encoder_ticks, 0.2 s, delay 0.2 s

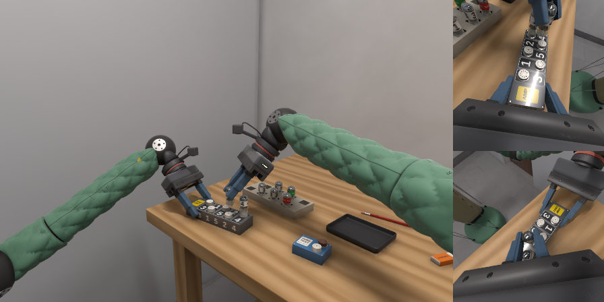R joints 83 4 -82 72 120 -85 -76, 735 281 95, -52 38 -76, 59 81 0, 21. L joints 25 45 -6 103 -84 95 124, 729 377 20, 7 -75 -66, -100 -9 0, 60. Torso joints 526. Camera 199 -199 417, 71 65 -29, 67 -74 -1
2996,2097,1120,2873,3413,1078,1178,21,2335,2557,1976,3218,1087,3130,3462,60,526

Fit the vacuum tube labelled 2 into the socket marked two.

2990,2083,1119,2856,3417,1024,1109,0,2333,2555,1971,3214,1080,3129,3457,50,526
